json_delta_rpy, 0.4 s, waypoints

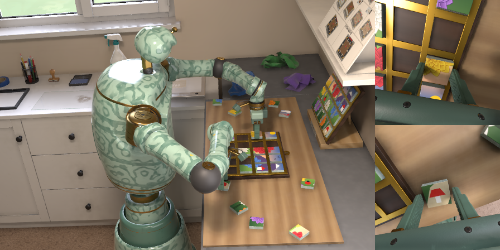R 338 -184 34, 0 -1 -100, -23 -97 1, 53. L 488 134 46, -1 -2 -100, 1 100 -2, 46. Base. Camera 351 -1604 1099, -8 86 -50, 100 4 -8

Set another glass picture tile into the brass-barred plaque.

{"right": {"position": {"x": -0.3, "y": -0.1, "z": -7.0}, "grip": 0.40}, "left": {"position": {"x": 0.1, "y": -0.5, "z": -8.3}, "rotation": {"roll": 0.0, "pitch": -0.1, "yaw": 0.0}, "grip": 0.55}}
